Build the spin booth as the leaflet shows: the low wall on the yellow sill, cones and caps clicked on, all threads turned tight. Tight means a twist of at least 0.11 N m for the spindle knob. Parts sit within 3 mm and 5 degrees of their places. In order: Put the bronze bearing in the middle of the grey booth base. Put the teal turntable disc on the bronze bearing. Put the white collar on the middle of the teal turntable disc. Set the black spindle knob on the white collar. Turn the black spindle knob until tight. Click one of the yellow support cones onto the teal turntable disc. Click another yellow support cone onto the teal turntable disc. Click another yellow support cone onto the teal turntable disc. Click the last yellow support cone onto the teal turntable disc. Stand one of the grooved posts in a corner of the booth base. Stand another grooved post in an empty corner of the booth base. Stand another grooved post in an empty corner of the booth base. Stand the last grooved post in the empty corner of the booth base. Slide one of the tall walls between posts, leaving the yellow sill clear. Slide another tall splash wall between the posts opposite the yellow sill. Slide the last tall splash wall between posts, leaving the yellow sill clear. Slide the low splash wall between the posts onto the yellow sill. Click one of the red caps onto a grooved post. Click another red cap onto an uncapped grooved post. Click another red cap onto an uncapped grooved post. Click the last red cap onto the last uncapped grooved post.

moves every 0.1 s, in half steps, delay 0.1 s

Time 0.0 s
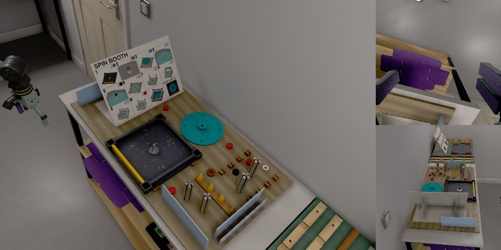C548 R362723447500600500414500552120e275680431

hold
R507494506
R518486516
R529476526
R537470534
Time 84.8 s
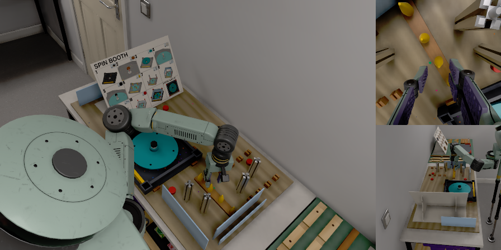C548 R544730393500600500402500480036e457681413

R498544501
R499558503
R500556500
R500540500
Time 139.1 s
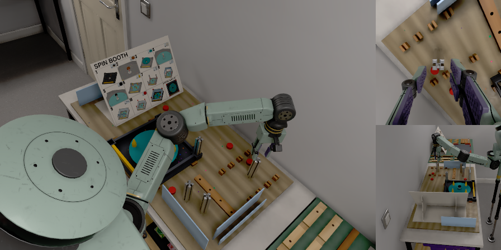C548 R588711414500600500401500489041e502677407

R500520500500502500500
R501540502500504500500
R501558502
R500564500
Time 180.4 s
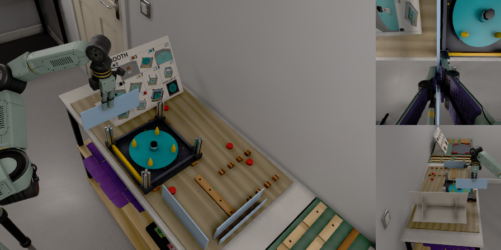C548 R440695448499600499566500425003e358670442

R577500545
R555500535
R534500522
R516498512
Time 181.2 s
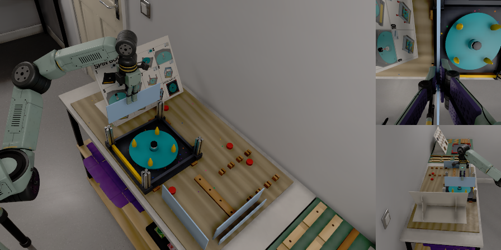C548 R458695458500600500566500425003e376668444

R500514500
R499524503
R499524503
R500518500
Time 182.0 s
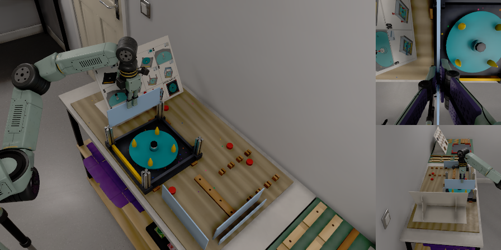C548 R458701458500600500566500425003e374671446

R500538500
R500550500
R500558500
R500560500
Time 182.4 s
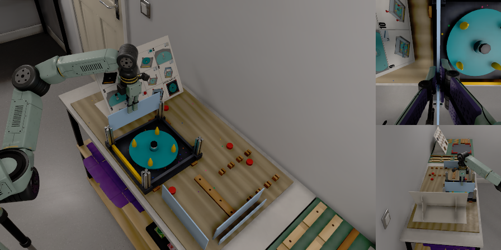C548 R458709458500600500566500425003e373675447

R500556500
R500546500
R500532500
R500520500
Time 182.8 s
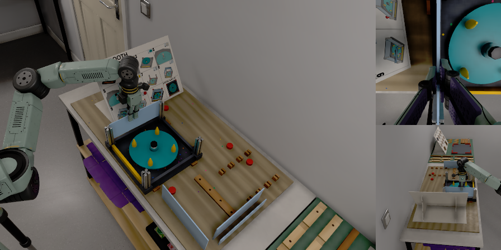C548 R458721458500600500566500425003e371680449

R498510501
hold
hold
R500504500500500500512
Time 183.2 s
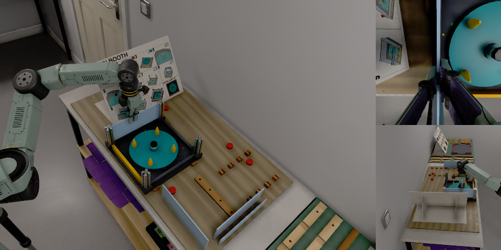C548 R458723458500600500566500425003e370681450

hold
hold
hold
hold
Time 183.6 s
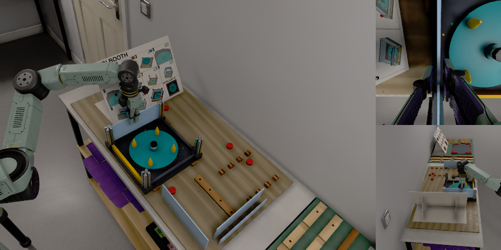C548 R458724458500600500566500425018e370682450

hold
R500478500
R500458500
R500442500
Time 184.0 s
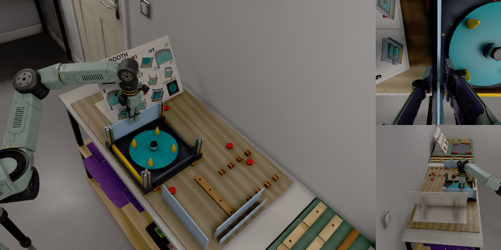C548 R458721458500600500566500425018e370681449

R503438497
R513448485
R526466471
R534498463
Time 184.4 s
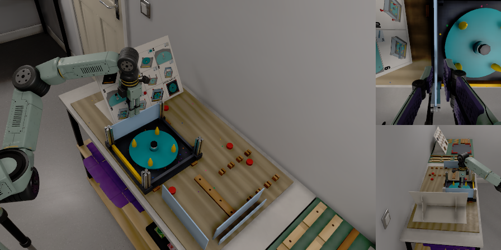C548 R460709456500600500566500425018e373675447

R533528466
R525554473
R516566482
R506558493e497532512
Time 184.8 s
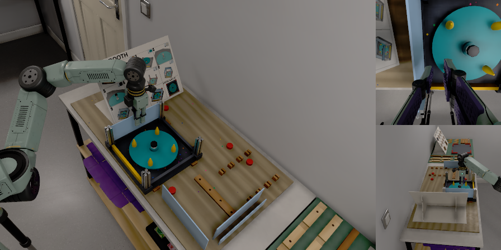C548 R466717449500600500566500425018e378675448

R501540497
R500520500
hold
hold
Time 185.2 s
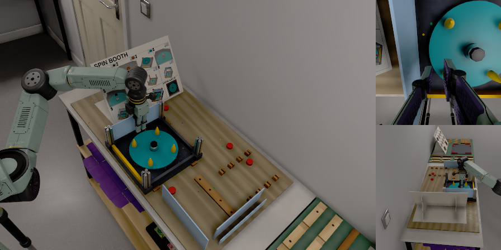C548 R467724448500600500566500425018e378680450

hold
B500497500
B502491500
B503484500
B505478499
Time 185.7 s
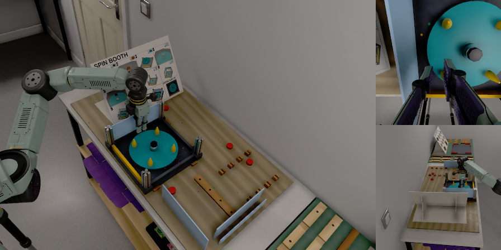C548 R468724447500600500566500425018e379680449

B506472499
B507468499
B508463500
B508461499
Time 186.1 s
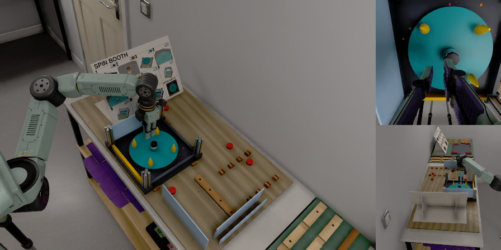C548 R479724439500600500566500425018e388680442

B508459499
B508459499
B509460499
B508461499
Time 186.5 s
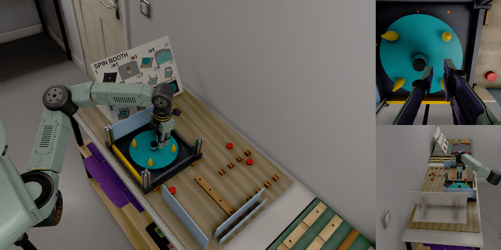C548 R494724428500600500566500425018e403680431

B508463500
B507467500
B506472499
B504478499
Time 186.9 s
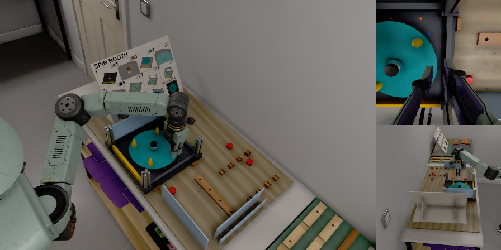C548 R507724419500600500566500425018e416680421

R498500501 B503484500
B502490500
hold
hold
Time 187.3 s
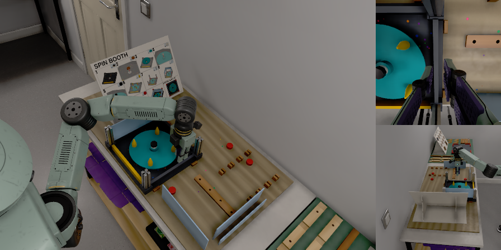C548 R512724415500600500566500425018e423680417

hold
hold
hold
R516498486500500500503
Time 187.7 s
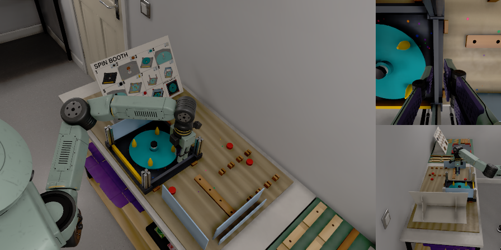C548 R511724415500600500566500425018e422680417

R533494470
R556492449
R572490435
R581488427
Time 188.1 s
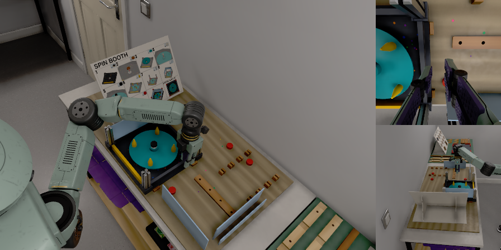C548 R520723407500600500566500425021e429679416

R580486425
R582486424
R582488424
R582488424
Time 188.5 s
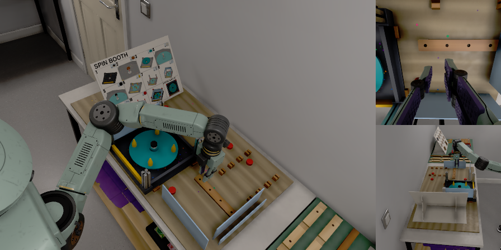C548 R537720391499600500566500425021e448675411

R584486423501498497500
R584486423
R581488427
R572498435
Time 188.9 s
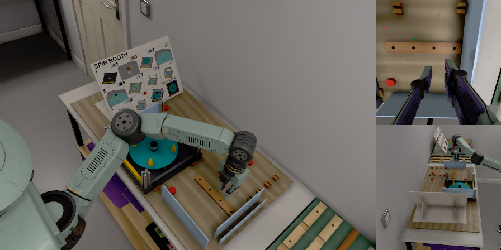C548 R555717374500600500567500425021e468673401

R561506444
R540516462
R522522481
R508516494
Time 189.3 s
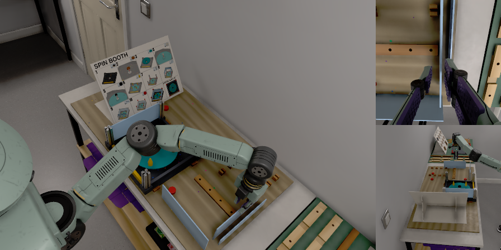C548 R566719364500600500567500425021e481674391

hold
hold
hold
hold
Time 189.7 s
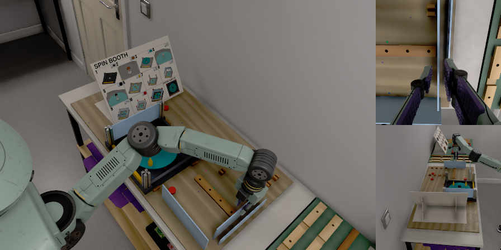C548 R566720363500600500567500425021e482675391

hold
R503514503
R506530504
R503542503
R501544502
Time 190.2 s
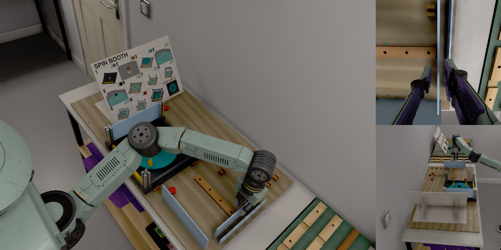C548 R567723364500600500567500425021e482677392

R500538500
R502526499
R500512500
hold
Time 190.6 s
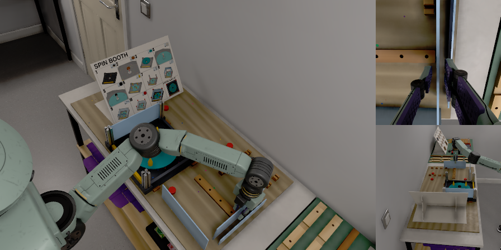C548 R567731364500600500566500425021e482680394

hold
hold
R500500500498500501479
hold
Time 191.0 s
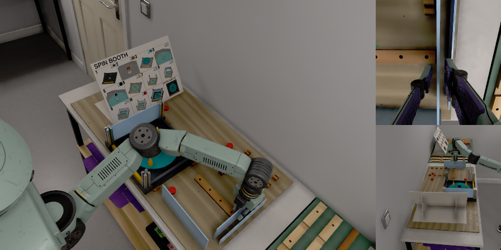C548 R567732364500600500566500425021e482680394

hold
hold
hold
hold
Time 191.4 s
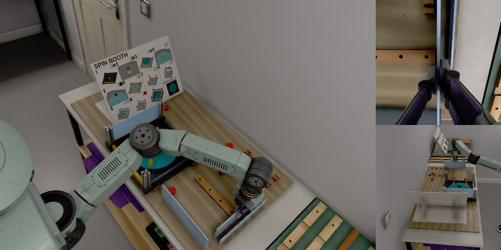C548 R567732364500600499567500425003e482680394

hold
hold
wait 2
R500486500
R500470500
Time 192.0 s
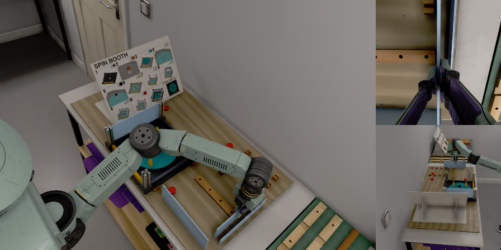C548 R567731364500600499567500425003e482680394

R500446500
R495430504502504499500
R486426522502512499500
R475432542501522502500
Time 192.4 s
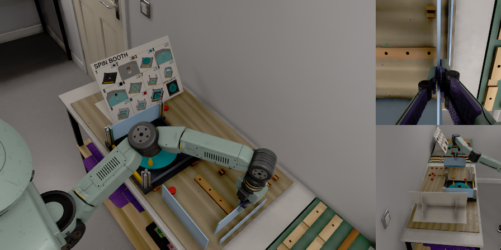C548 R566719365500600500565500424003e482676392

R462444561499530503500
R453458571500534500500
R450466579500536500500
R452472578501536502500
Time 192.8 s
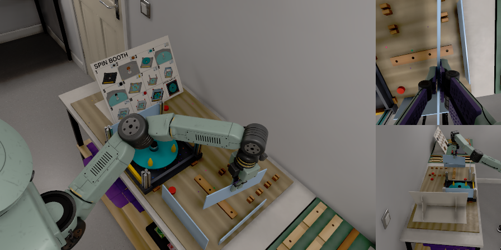C548 R558708378501600500546500411003e474672396

R450476579501536502500
R449478577501536502500
R449478577501536502500
R452478578500536500500
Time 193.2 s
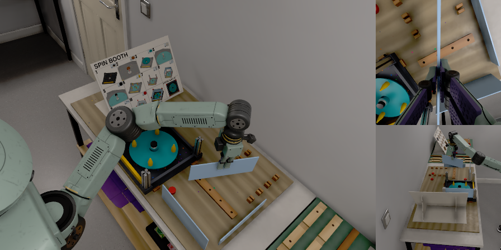C548 R547703395500600500520500402003e463672403

R452478578500536500500
R451478577501536502500
R449478577501536502500
R450478579500536500500
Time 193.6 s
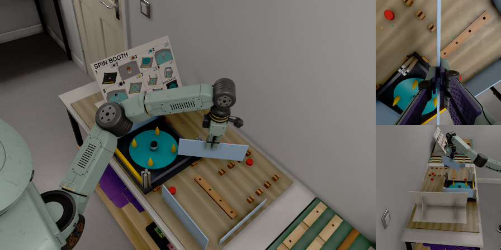C548 R537698412500600500493500400003e455672407

R448476580500536500500
R450476579501538502500
R450478579501538502500
R450478579501536502500e479486496
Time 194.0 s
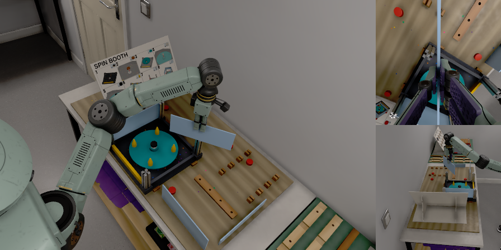C548 R526693429500600499466499406003e448672409

R448478580502536499500e480476494
R449478577502538499500e485478491
R451484577503536501500e495486494
R454494573501534502500e500492496
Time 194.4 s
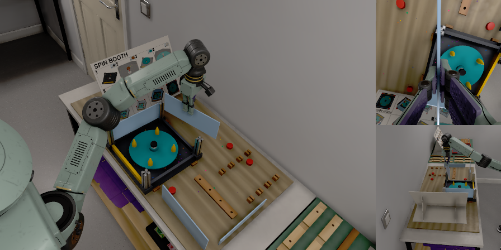C548 R515689447500600500442500418003e445669408

R459510564501530502500e496502502
R468522551502526499500
R483528530502516499500
R493528514500508500500
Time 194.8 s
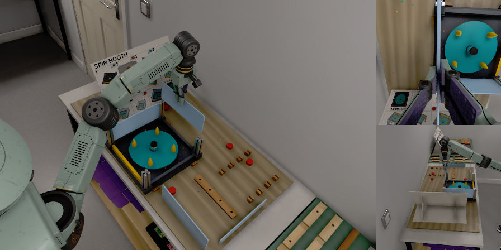C548 R508692459500600500427500432003e444669409

R498518505
hold
hold
hold
R501508497
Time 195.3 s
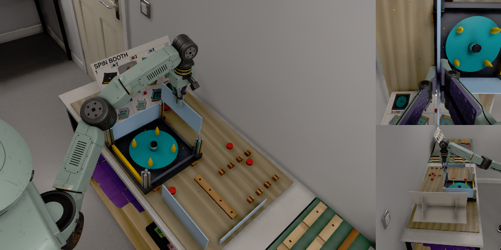C548 R507695460500600500425500434003e442671410

R500516496
R501518497
R502514499
R500510500
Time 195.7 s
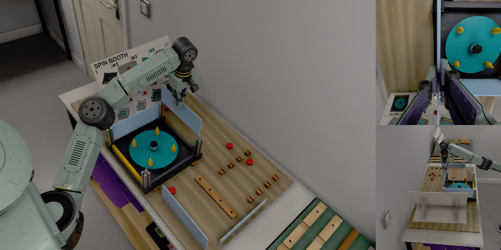C548 R507697460500600500425500433003e440672411

R500510500
R500510500
R500510500
hold
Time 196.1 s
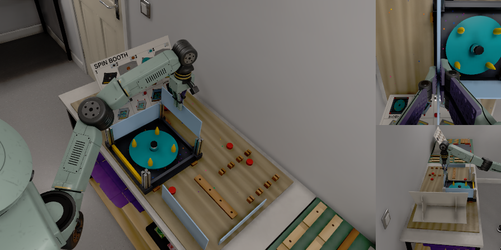C548 R507700460500600500425500433003e439673412

hold
R499500498
hold
R500500500
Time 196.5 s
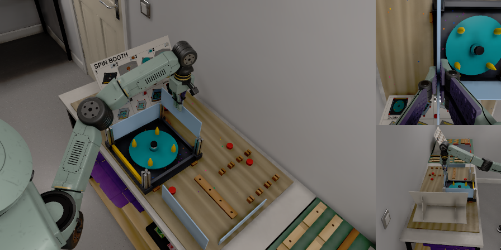C548 R507701460500600500425500433003e438673412

hold
R500506500
R500512500
R500522500
R500530500
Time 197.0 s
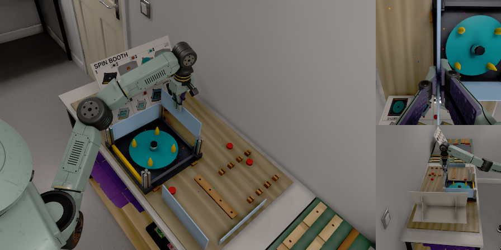C548 R507702460500600500425500433003e437674413

R500542500
R500550500
R500556500
R498558501
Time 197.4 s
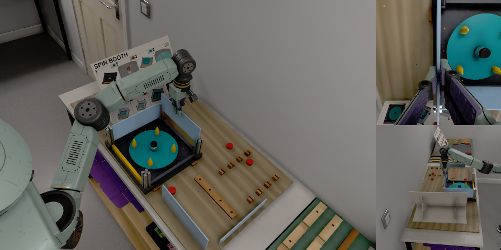C548 R507711460500600500425500433003e434678415

R498550501
R500540500
R500526500
R500518500
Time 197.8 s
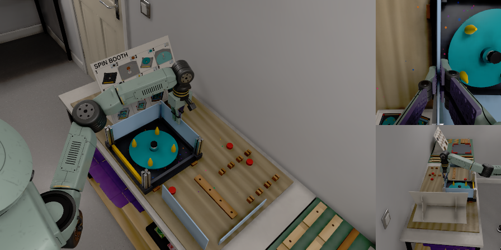C548 R507721460500600500425500433003e431683417

hold
R500502500
hold
hold
R500502500501500502512
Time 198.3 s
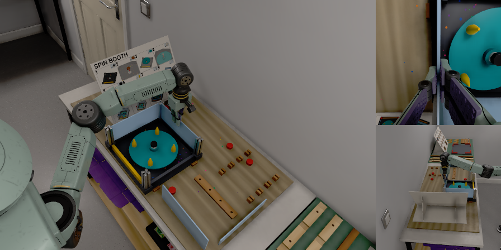C548 R507724460500600500425500433003e430684418

hold
hold
hold
hold
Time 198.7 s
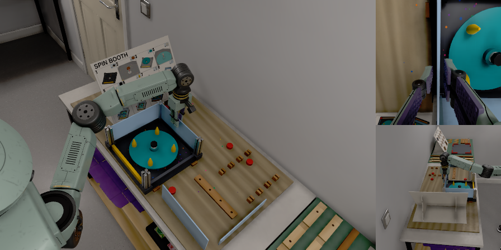C548 R507724460499600500425500433018e430684418

hold
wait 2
R500480500
R500460500
R502444499
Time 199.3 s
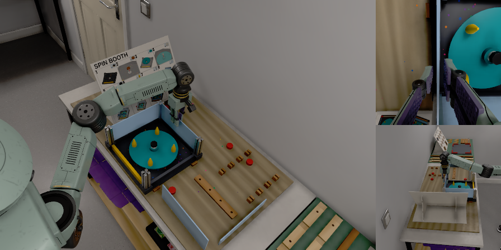C548 R507721460499600500425500433018e431683417

R502442495500500500503
R503452477
R503468453
R506486425500502500500
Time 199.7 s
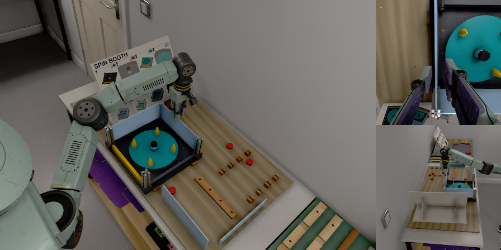C548 R508710456499600500425500433021e433678415

R510502404
R511512397
R510514390
R512514390
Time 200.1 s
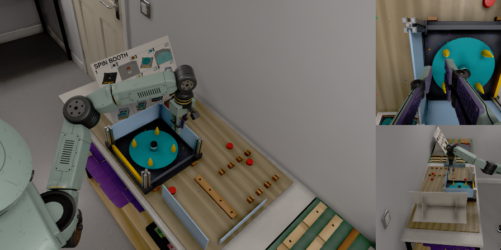C548 R509711436499600501425500434021e426675414

R512514390
R512514390
R512516390497502499500
R511514392
